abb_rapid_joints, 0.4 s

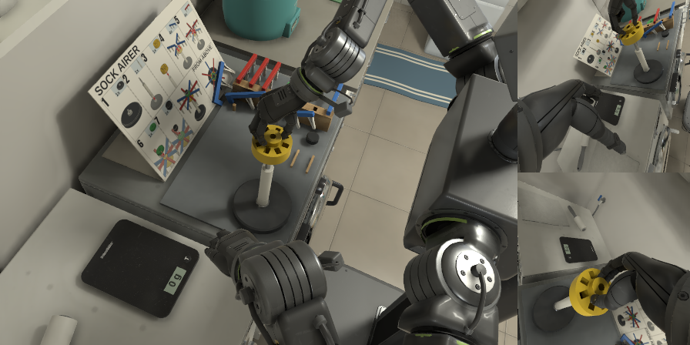R joints 121 29 -104 125 79 -57 65, 412 24 301, 1 -1 -100, 77 63 0, 27, tips 13 19 105, 20 58 105, 5 59 105, -9 36 47, -18 35 43. L joints 102 96 -70 134 108 -81 7, 337 306 343, -6 5 -100, -82 57 8, 81, tips 13 10 103, 18 -89 104, 3 -90 105, -11 -90 102, -24 -88 86. Torso joints 785. Base. Camera 264 512 939, 18 -52 -83, -91 -42 7
T_ROB_R: MoveAbsJ [120.9,28.9,-104.0,125.3,78.8,-56.6,65.0], vmax, fine, tool0;
T_ROB_R: g_MoveTo 27.3;
T_ROB_R: Set_thumb [13.2,18.6,104.7];
T_ROB_R: Set_index [20.2,58.2,105.4];
T_ROB_R: Set_middle [5.4,58.6,105.3];
T_ROB_R: Set_ring [-8.6,35.7,47.2];
T_ROB_R: Set_little [-18.3,35.3,43.0];
T_ROB_L: MoveAbsJ [102.0,96.4,-70.0,134.3,108.1,-81.2,6.8], vmax, fine, tool0;
T_ROB_L: g_MoveTo 80.6;
T_ROB_L: Set_thumb [12.6,10.4,103.3];
T_ROB_L: Set_index [17.7,-89.1,104.2];
T_ROB_L: Set_middle [3.3,-89.6,105.2];
T_ROB_L: Set_ring [-10.5,-90.1,102.1];
T_ROB_L: Set_little [-23.7,-87.9,85.7];
Set_torso [785.1];
Set_base [0.0,0.0,0.0];

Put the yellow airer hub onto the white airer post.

T_ROB_R: MoveAbsJ [117.0,28.2,-106.7,126.9,70.9,-55.9,69.6], vmax, fine, tool0;
T_ROB_R: g_MoveTo 12.2;
T_ROB_R: Set_thumb [14.3,29.7,102.6];
T_ROB_R: Set_index [19.4,53.1,104.3];
T_ROB_R: Set_middle [5.2,53.2,103.7];
T_ROB_R: Set_ring [-8.7,35.8,46.9];
T_ROB_R: Set_little [-18.0,35.3,43.1];
Set_base [-0.1,0.0,0.0];
